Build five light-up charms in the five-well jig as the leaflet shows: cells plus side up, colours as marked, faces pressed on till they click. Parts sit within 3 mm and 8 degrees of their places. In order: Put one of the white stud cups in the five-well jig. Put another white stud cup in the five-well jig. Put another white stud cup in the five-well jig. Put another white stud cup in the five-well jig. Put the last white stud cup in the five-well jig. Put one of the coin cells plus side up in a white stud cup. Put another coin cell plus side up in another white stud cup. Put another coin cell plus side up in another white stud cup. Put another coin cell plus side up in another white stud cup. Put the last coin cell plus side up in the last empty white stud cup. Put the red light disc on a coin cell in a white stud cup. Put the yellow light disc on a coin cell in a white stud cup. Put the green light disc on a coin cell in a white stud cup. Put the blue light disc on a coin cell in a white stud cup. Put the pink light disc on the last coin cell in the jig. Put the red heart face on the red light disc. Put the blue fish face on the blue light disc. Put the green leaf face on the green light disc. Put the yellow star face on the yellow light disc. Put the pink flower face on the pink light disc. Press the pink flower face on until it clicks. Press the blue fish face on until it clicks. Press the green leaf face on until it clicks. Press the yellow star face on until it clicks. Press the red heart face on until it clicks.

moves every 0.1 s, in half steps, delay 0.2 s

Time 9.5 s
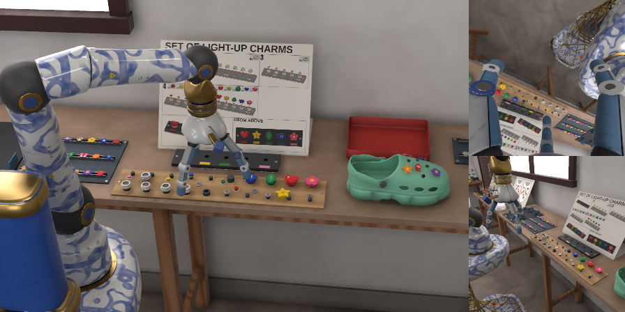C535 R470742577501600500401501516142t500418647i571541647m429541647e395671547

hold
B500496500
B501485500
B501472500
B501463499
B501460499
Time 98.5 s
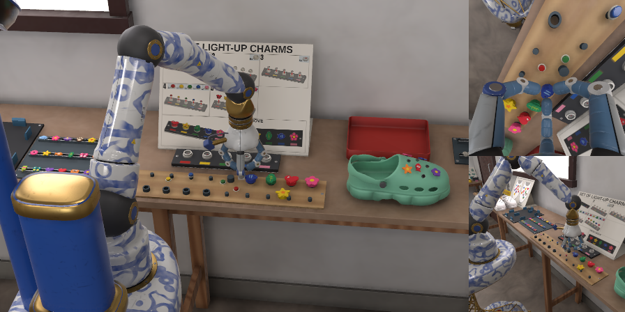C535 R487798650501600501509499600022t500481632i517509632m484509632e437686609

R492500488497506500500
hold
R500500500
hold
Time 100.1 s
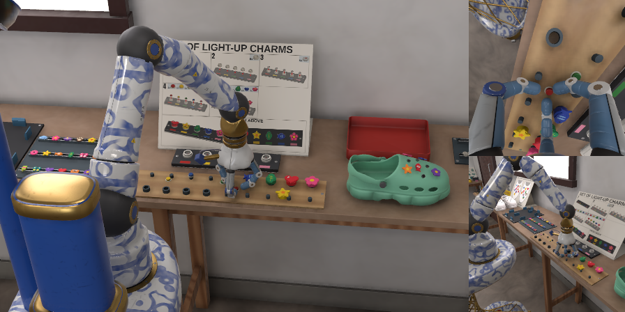C535 R483809646499600500528500596022t500481632i517509632m484509632e437688613

hold
R500500500m499501501
hold
Rt500503501i498499501m502499501
Rt500505501i496498501m504498501
Rt500505500i496498500
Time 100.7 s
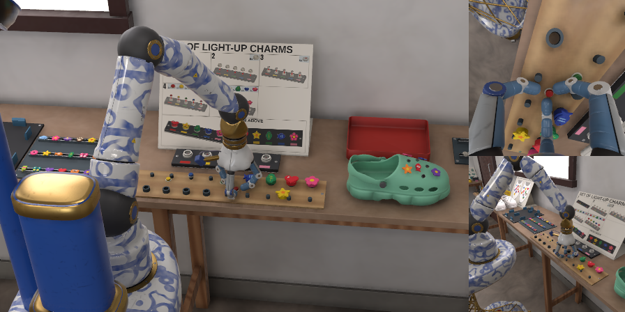C535 R483809646500600500528500596022t500481632i517509632m484509632e437688613

Rt500505500i495498500m504498500
Rt500504500i495498500m504497500
Rt500504500i495498500m504497500
Rt500500499i499499499m501499499
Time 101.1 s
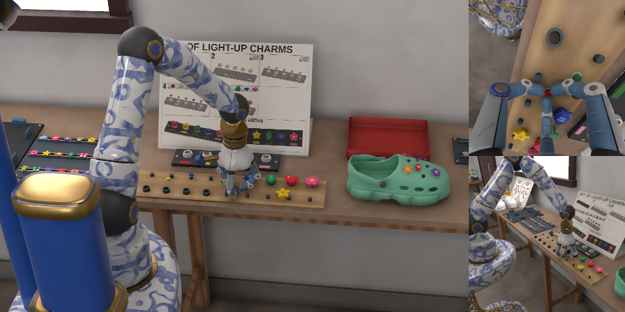C535 R483809646500600500528500596011t500487633i512507633m488507632e437688613

Rt500502498i496498497m504498497
Rt500502497i496498496
R500494500i496498497
R500484500
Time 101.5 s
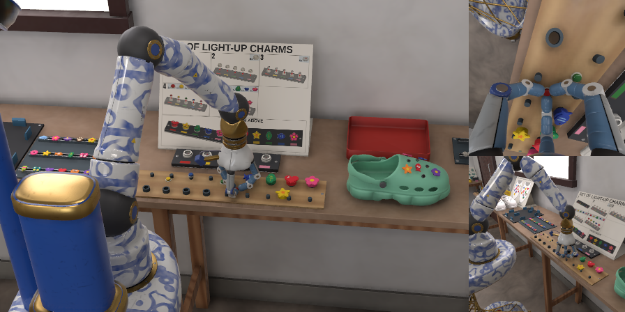C535 R483809646500600500528500596010t500487633i511507633m489506633e437688613

R497466503
R493452507
R477448525
R461452545499500499500
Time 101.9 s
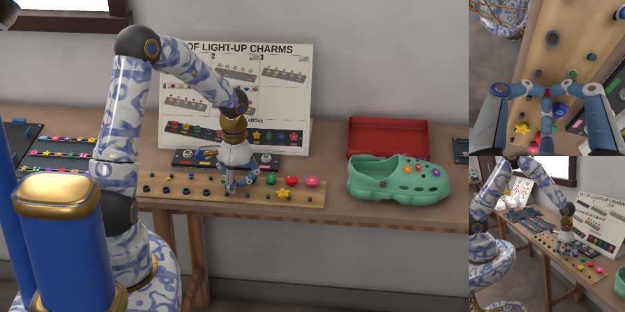C535 R483804646500600500528500596010t500487632i512507633m489506633e436687611

R447470563
R438490573
R434504578
R432506576
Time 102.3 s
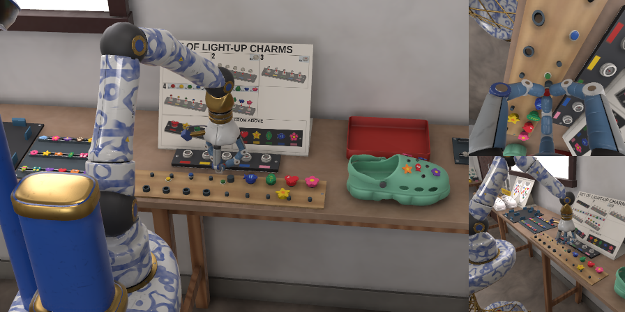C535 R474796657500600500528500596010t500487632i512507633m489506633e429684609

R434508575
R436506575
R443506565
R455504551
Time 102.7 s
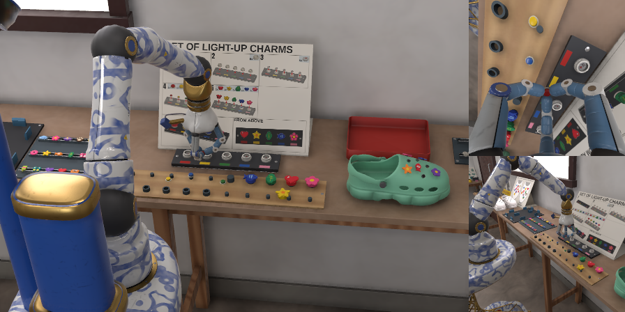C535 R459797673500600499528500596010t500487632i512507633m489506633e423689616

R469502537
R480500525
R489500512
hold
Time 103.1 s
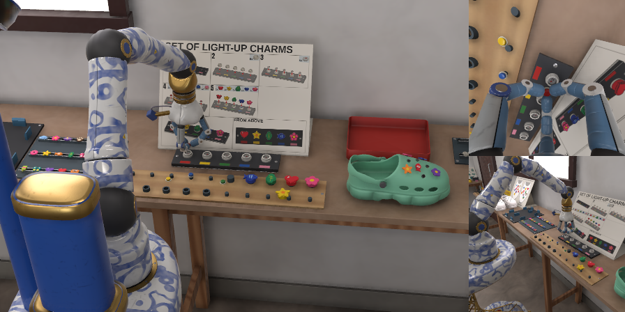C535 R451798683500600500528500596010t500487632i512507633m489506633e419693621

hold
hold
R501508501e495508506
R502518504
R502524504
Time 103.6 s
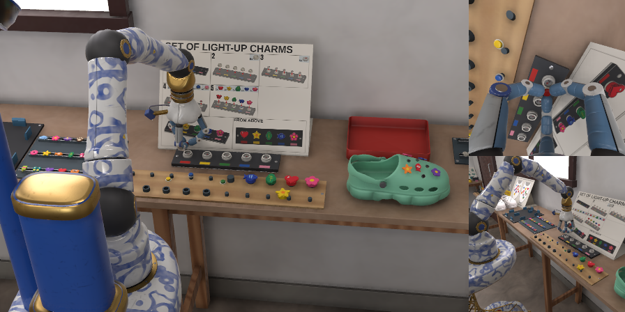C535 R450798684500600500528500596010t500487632i512507633m489506633e418694622

R501524501
R500520500
R500514500
R501508499
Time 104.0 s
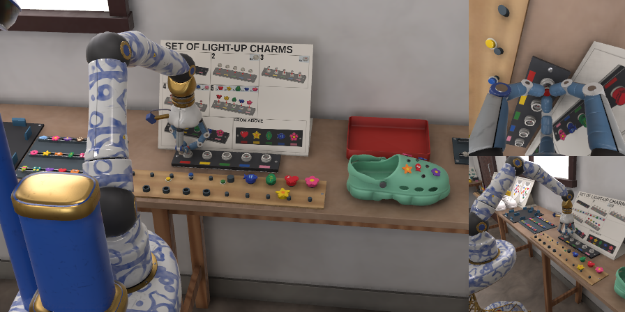C535 R450803685500600500528500596010t500487632i512507633m489506633e418697624

R501504499t500502499i496497497m504498496
R500502500
hold
hold
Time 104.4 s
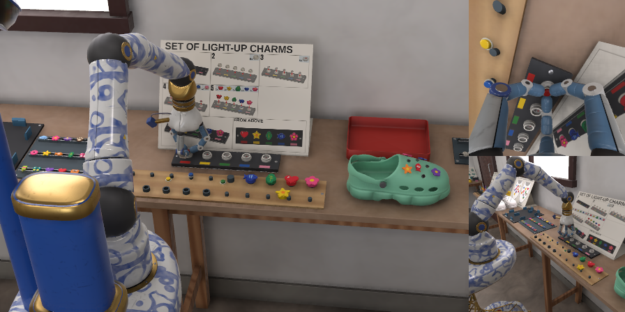C535 R450805685500600500528500596010t500487632i512507633m489506633e418697625

Rt500502499i497498498m503499498
Rt500501500i499499500m501500500
Rt500499500i501500500m499500500
R500498500t500498500i501501500m499501500
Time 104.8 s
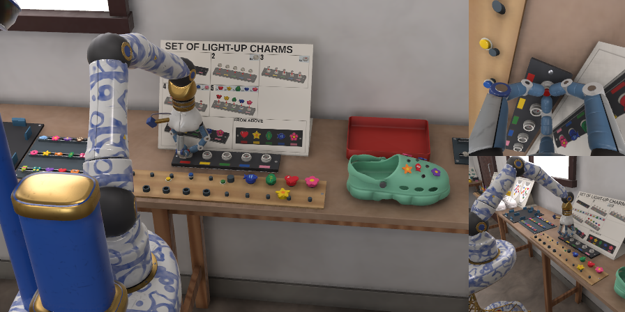C535 R450805685500600500528500596010t500487633i512506633m489506632e418697625

R500492500t500497500i502501500m498501500
R499484499t500497500i503502500m497502500
R497474492500504500500
R492468482500508500500m498501501
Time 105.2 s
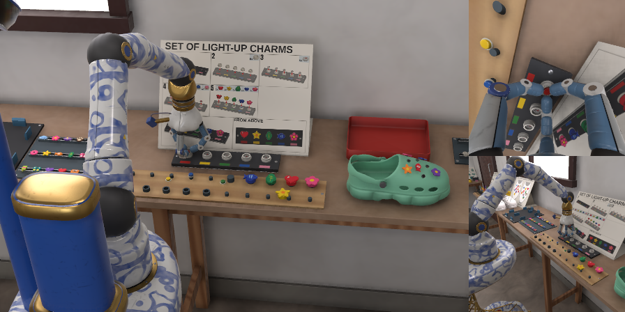C535 R450804685500600500528500596013t500485633i513507633m488507632e418697625

R481470461500512500500t500499500i501501500
R472482439499518501500
R465494426497522500500
R465502426499524499500
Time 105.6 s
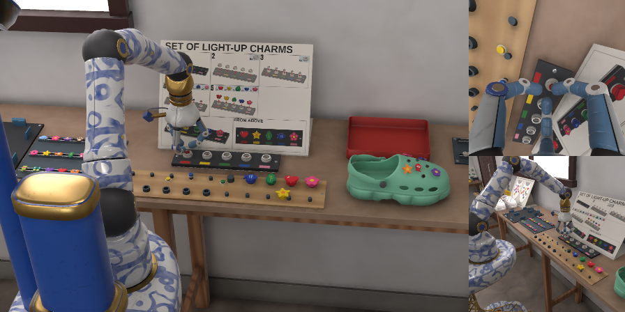C535 R448798681500600501533499594018t500483633i515508633m485508632e416692620

R468504435499520499500
R475504444497516500500
R481504461497512500500
R488502475499508501500
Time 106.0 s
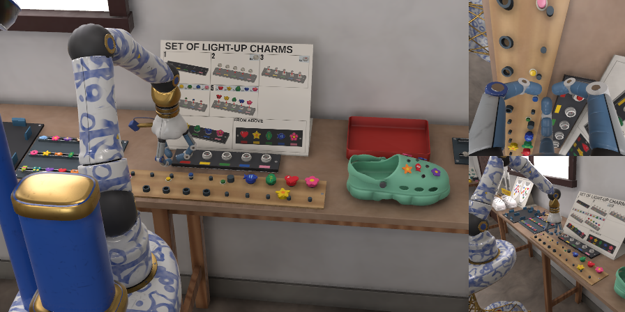C535 R441798666500600501548499588019t500482633i515509633m485508633e412684609

R494500486499504501500
hold
hold
hold
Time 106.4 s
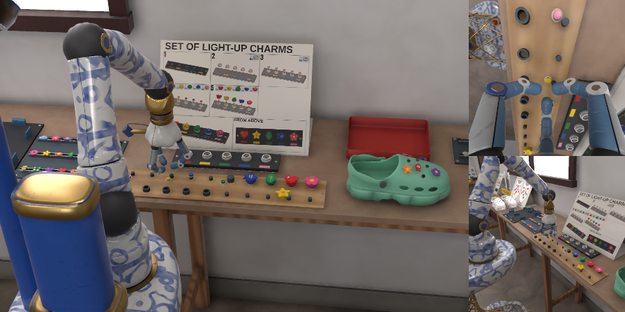C535 R438799660500600500553500585019t500482633i515509633m485508633e411682605

R500512503
R502524504
R502528504
R499526501501500499500
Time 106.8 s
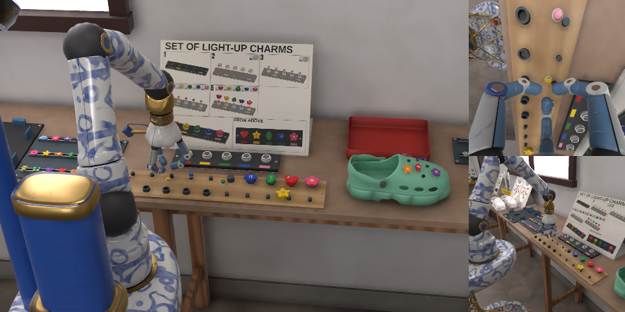C535 R438800660499600500553500585019t500482633i515509633m485508633e411682606

R499524501
R500524500
R500520500
R500514500
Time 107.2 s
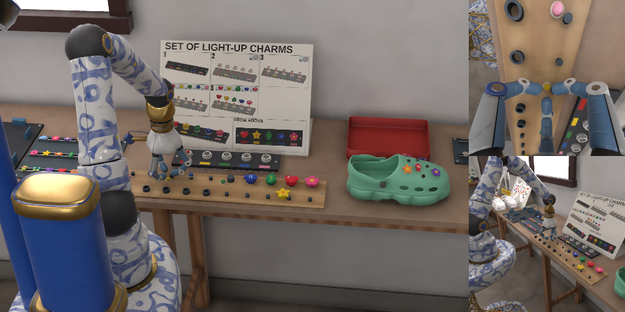C535 R438805660500600500553500585019t500482633i515509633m485508633e411685610

R500510500
R500506500
R500502500
hold
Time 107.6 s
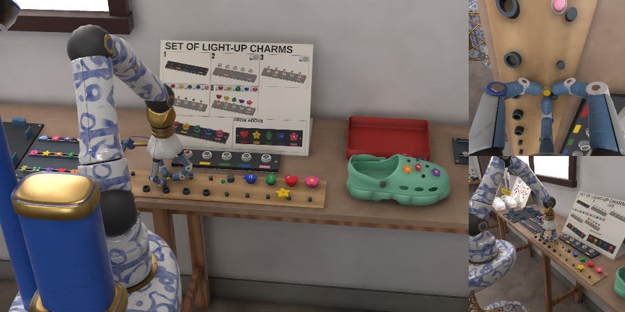C535 R438809660500600500553500585019t500482633i515509633m485508633e411686612

Rm500501500
hold
Rt500503500i498499500m502499500
Rt500505500i496498500m504498500
Rt500505500
Rt500504500i496498500m504498500
Rt500504500i496498500m504498500
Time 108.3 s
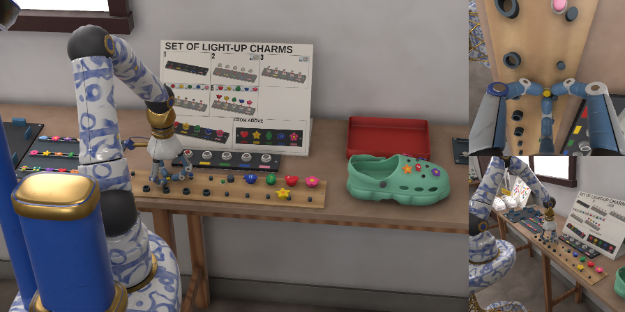C535 R438809660500600500553499585015t500485633i514508632m487508632e411686612

Rt500500499i499499499m501499499
Rt500502498i496498497m504498497
hold
hold
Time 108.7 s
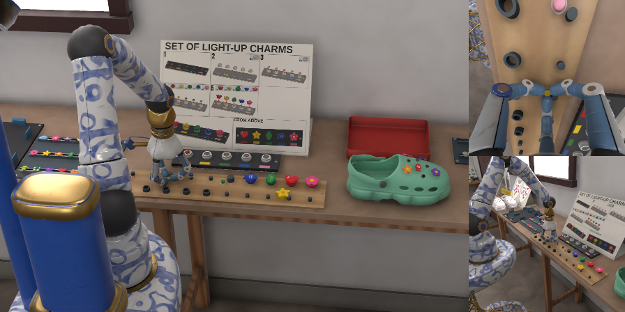C535 R438809660500600500553499585010t500487633i512507633m489507633e412686612

R500494500
R500484500e491496495
R501470501
R506458505
R521450519
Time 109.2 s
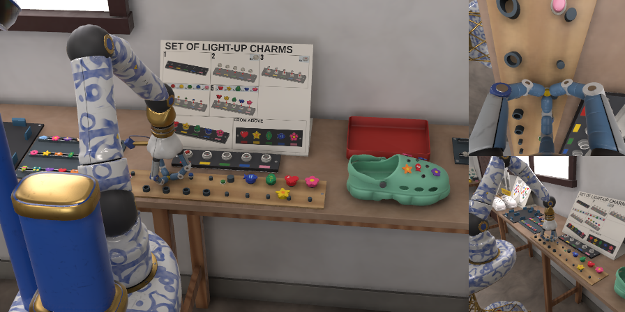C535 R438808660500600500553499585010t500487633i512507633m489507633e411686612

R535452533
R550470546
R560488556499502501500
R565502560
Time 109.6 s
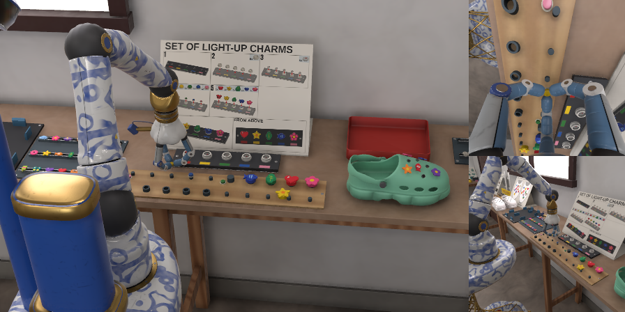C535 R442798664500600501553499585010t500487633i512507633m489507633e412684609

R563508558
R556508549
R546506542
R532502530
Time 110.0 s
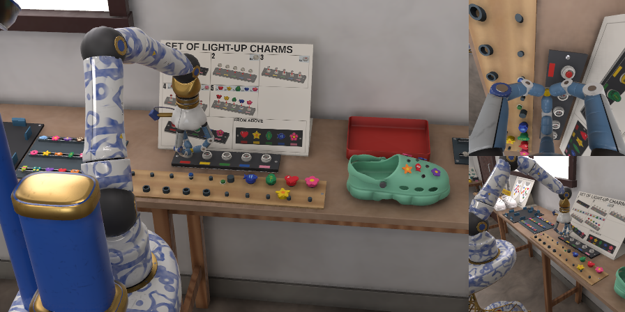C535 R455797676500600499554501584010t500487633i512507633m489507633e418691619

R521502519
R510500509
hold
hold
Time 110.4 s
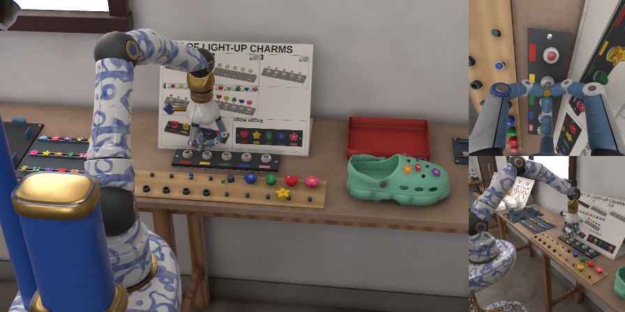C535 R463798683500600499554501584010t500487633i512507633m489507633e422697624

hold
R503510497501500499500
R504520496
R501522496
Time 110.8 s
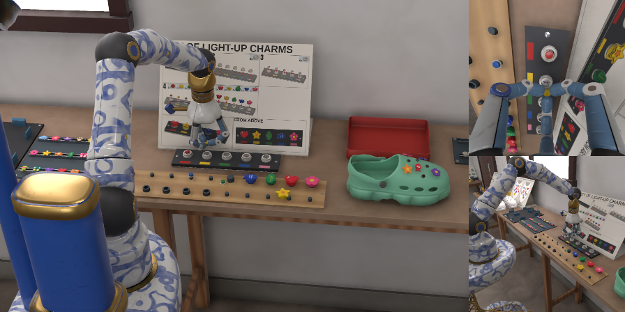C535 R463798683500600500554500584010t500487633i512507633m489507633e423697625

R500522497
R501518499
R501514499
R500510500
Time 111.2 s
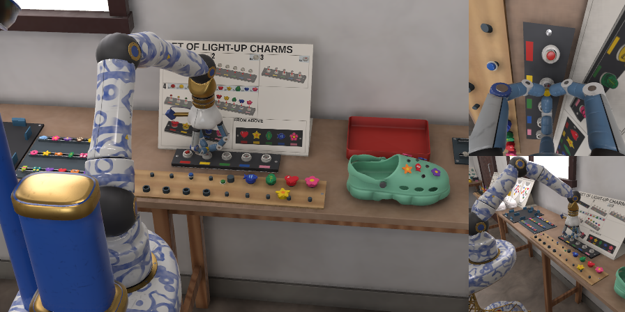C535 R463802683501600500554500584010t500487633i512507633m489507633e423698626

hold
hold
hold
Rt500501499i498499499m502499499
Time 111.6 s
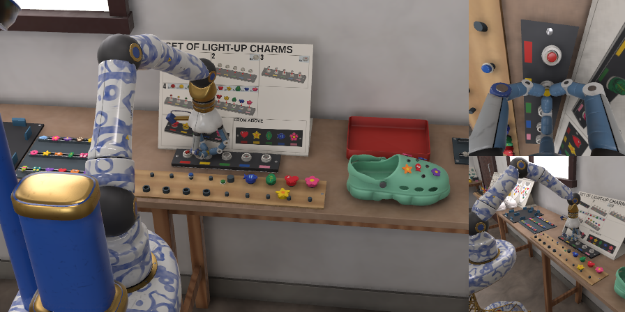C535 R464805683501600500554500584010t500487633i512507633m489507633e423699626

Rt500499500i499500500m501500500
Ri501501500m499501500
R500498500t500498500i502501500m498501500
R500492500t500497500i503502500m497502500
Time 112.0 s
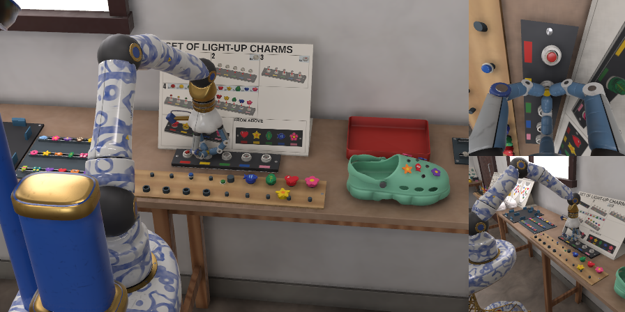C535 R464805683501600500554500584010t500487633i512507633m489507633e423699626

R501484499500502500500t500497500
R501474493500506500500m498501500
R505470486500510500500
R512474473500518500500
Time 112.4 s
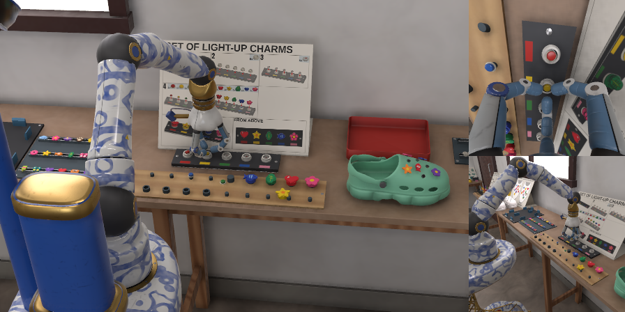C535 R464802682501600500555499583017t500484633i514508633m486508633e423698626

R515482460499526501500
R517490453499532501500
R519496450500534500500e491484483
R519500450499536499500e492486485
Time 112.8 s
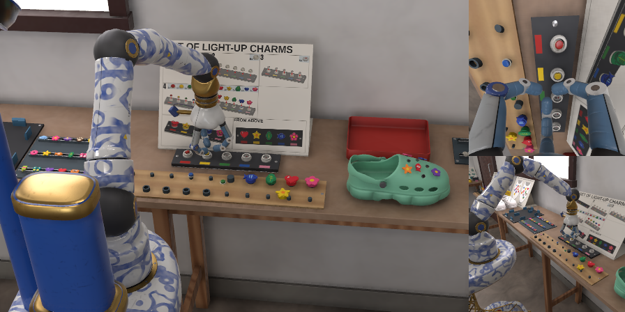C535 R466798676500600500567500574018t500483633i515509633m485509633e423694622

R519502450499536499500e498486485
R519504450500534500500e501488487
R521506451500534500500
R517504458497530500500
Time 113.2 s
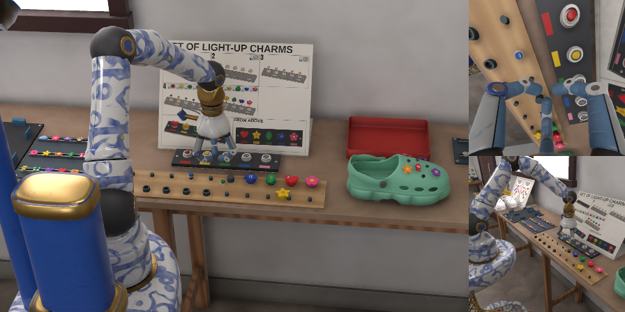C535 R470798665500600501584499554018t500483633i515509633m485509633e422690618

R513502466497524500500
R509502476500516500500
R508500483500510500500
R504500490
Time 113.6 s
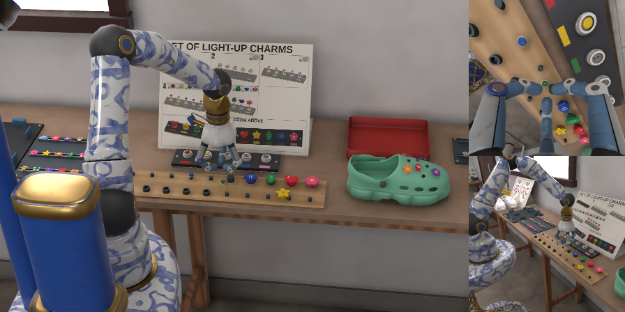C535 R474799657500600501593500536018t500483633i515509633m485509633e422688616

R500500497
hold
hold
R500510500
R500520500
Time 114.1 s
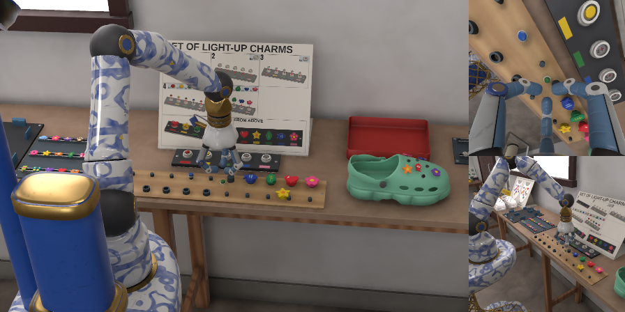C535 R474799655500600501594500533018t500483633i515509633m485509633e422688615

R501524501
R500524500500502500500
R500524500
R500526500
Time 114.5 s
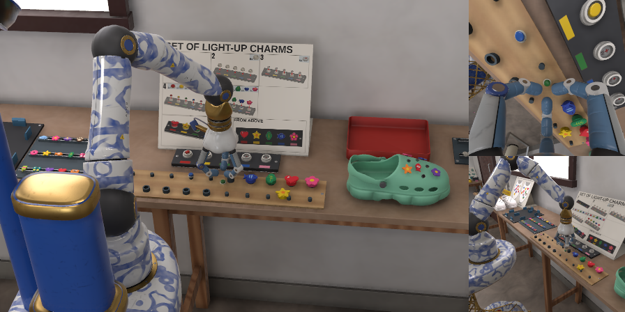C535 R474802655500600500594500533018t500483633i515509633m485509633e423689617

R500524500
R500518500
R500510500
R500506500
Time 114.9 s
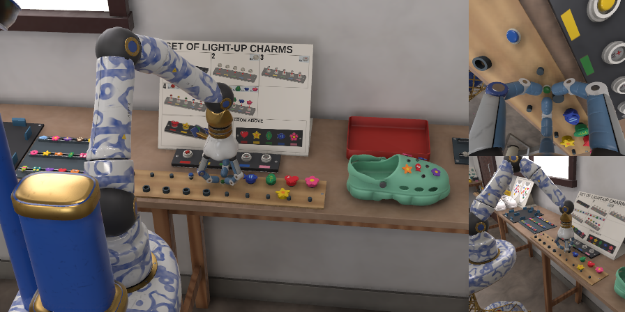C535 R474808655500600500595500533018t500483633i515509633m485509633e424692619

hold
R500502500
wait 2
Rt500505500i496498500m504498500
hold
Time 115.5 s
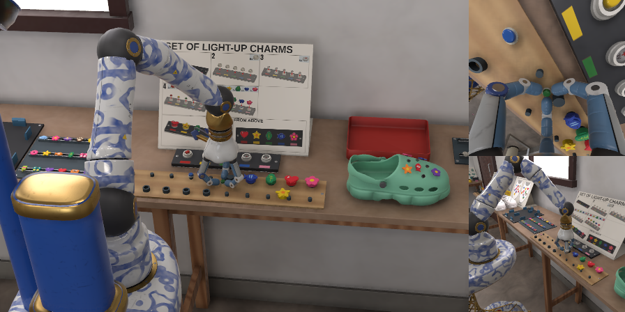C535 R474809655500600500595500533018t500483633i514508632m485508632e425692620

Rt500505500i496498500m504498500
Rt500504500i496497500m504498500
Rt500501499i498499499m502499499
Rt500502498i496498497m504498497
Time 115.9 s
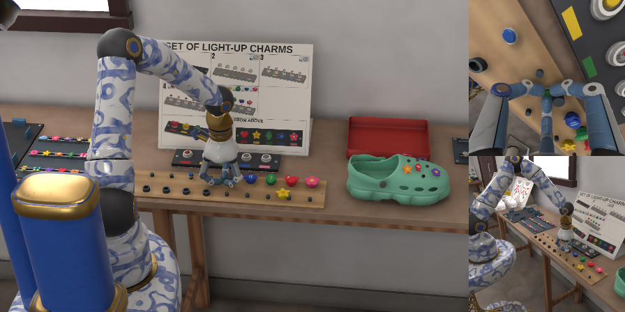C535 R474809655500600500595500533010t500488633i511507633m488507633e425692620

R500498500
R500490500
R500476503
R500458506
R502450515499494499500
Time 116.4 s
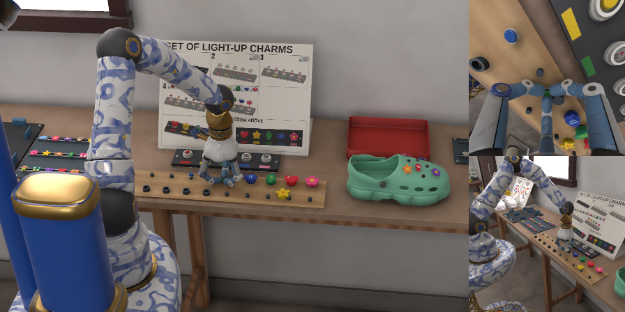C535 R474808655500600500595500533010t500488633i511507633m488507633e425692620

R504456534500482500500
R506468549500472500500
R507482558500468500500
R504494561500466500500
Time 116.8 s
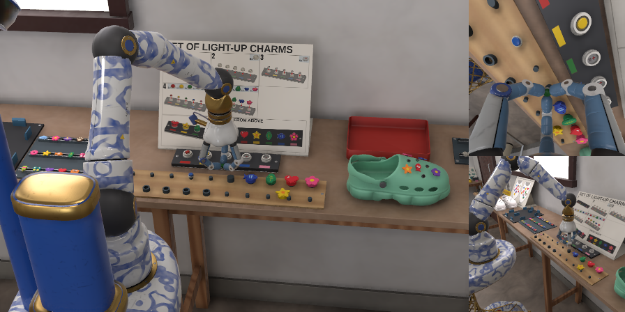C535 R475798660500600500591500540010t500488633i511507633m488507633e423689617

R507504561500464500500
R508506556501468501500
R505506548501472501500
R503504535503478500500
